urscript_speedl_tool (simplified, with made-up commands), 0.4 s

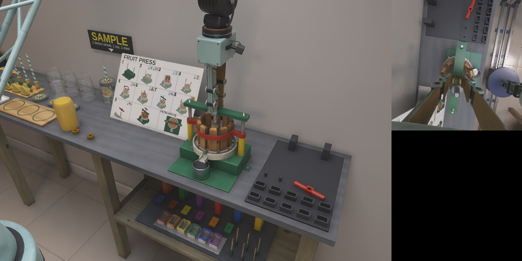R 59 508 911, 0 100 0, -48 0 -88, 39. Camera 737, -1 56 83, 100 2 0

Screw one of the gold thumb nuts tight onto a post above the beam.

speedl(in_tool([-0.027, 0.004, -0.189, 0.01, 0.00, -0.06]), a=5)
rq_move(199)
